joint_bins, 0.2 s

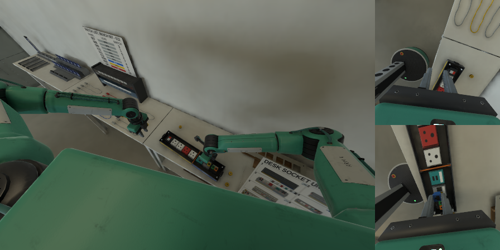R joints 65 20 -112 104 -122 69 27, 406 -29 116, 0 0 -100, 93 -37 0, 20. L joints 88 69 -121 120 71 -62 -41, 429 356 234, 0 -1 -100, 99 -13 0, 29. Torso joints 876. Base. Head 14 55. Camera 125 19 856, 55 14 -82, 24 -97 0

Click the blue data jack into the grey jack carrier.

125 129 126 123 126 124 124 0 128 128 128 129 128 128 129 67 128 128 128 128 128 128
